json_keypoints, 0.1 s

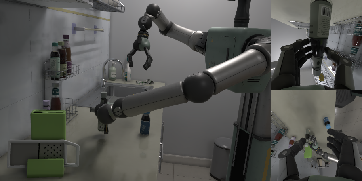R 449 -260 326, 17 30 -94, -87 50 1, 60, tips 0 -40 145, 23 38 147, 0 37 146, -23 38 147. L 640 -111 135, -8 -97 -21, 100 -9 1, 35, tips 0 30 145, 23 -26 146, 0 -22 147, -23 -17 146. Base. Camera 797 1054 502, -25 -94 -22, -97 24 6
{"right": {"points": [428.2, -297.0, 438.3, 483.3, -280.5, 325.6, 413.8, -240.4, 326.0], "thumb": [0.0, -40.4, 144.7], "index": [23.0, 38.2, 146.9], "middle": [0.0, 37.5, 146.3], "ring": [-23.0, 37.6, 146.7]}, "left": {"points": [650.2, 5.5, 160.6, 667.3, -113.7, 135.4, 612.9, -108.9, 135.0], "thumb": [0.0, 30.4, 144.5], "index": [23.0, -26.2, 146.4], "middle": [0.0, -21.9, 146.9], "ring": [-23.0, -17.1, 145.8]}, "base": [0.0, 0.0, 0.000]}

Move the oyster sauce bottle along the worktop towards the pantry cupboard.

{"right": {"points": [428.0, -296.8, 438.4, 483.3, -280.5, 325.7, 413.5, -240.2, 326.1], "thumb": [0.0, -40.0, 144.6], "index": [23.0, 38.1, 147.0], "middle": [0.0, 37.7, 146.3], "ring": [-23.0, 37.6, 145.9]}, "left": {"points": [644.5, 4.8, 147.5, 655.4, -113.4, 121.2, 615.8, -110.3, 120.6], "thumb": [0.0, 3.6, 134.8], "index": [23.0, -11.4, 142.4], "middle": [0.0, -3.3, 140.9], "ring": [-23.0, -6.6, 142.3]}, "base": [0.0, -0.1, 0.000]}
